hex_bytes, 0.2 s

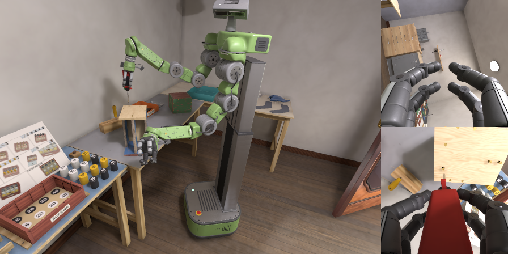R -398 369 1257, -22 98 -5, 27 1 -96, 35, tips 18 -25 145, 18 25 145, -18 26 146, -18 -23 145. L -144 447 593, 8 -21 -97, -20 -96 19, 11, tips 18 14 147, 18 -14 146, -18 -14 147, -18 14 146. Base. Camera 1620, 2 47 88, 100 -5 0

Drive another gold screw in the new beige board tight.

8307D285180980480ED838008008008008008008008008008008008007F28027F9800800800E82800800800800800800800800800800800800800800800
